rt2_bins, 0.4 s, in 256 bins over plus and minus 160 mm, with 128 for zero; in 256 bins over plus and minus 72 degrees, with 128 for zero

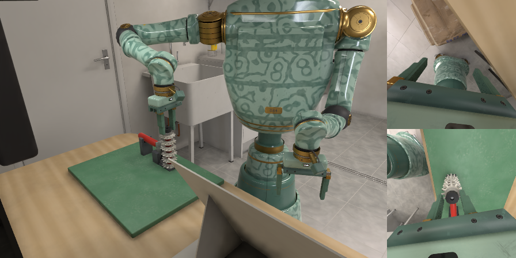R 312 -349 169, 0 0 -100, 90 -43 1, 39. L 403 81 30, 0 0 -100, 0 -100 0, 110. Camera 1134 -51 538, -89 -22 -40, -23 97 -4

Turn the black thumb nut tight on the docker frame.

0 129 127 128 128 128 128 196 128 128 128 128 128 128 0
